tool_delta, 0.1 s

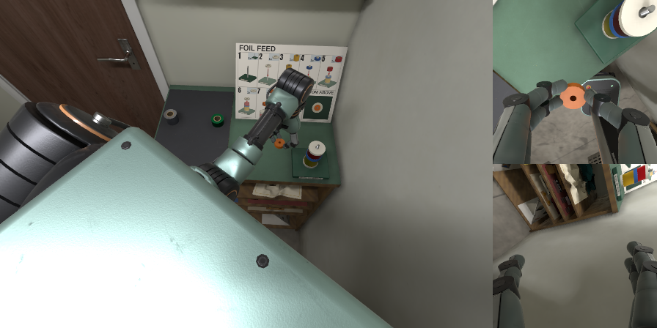R 215 794 -93, 21 52 83, 38 -82 43, 126, tips 0 -75 146, 12 74 147, -12 74 147. L 115 642 436, -1 100 0, 69 0 -72, 22, tips 0 20 145, 12 -18 146, -12 -22 147. Base. Head 39 61. Camera 822, 0 88 48, 100 0 0

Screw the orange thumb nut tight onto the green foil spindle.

R500500500500500500500t500500500 L538540499500501498485t500486495i500509497m500512496 B500500500
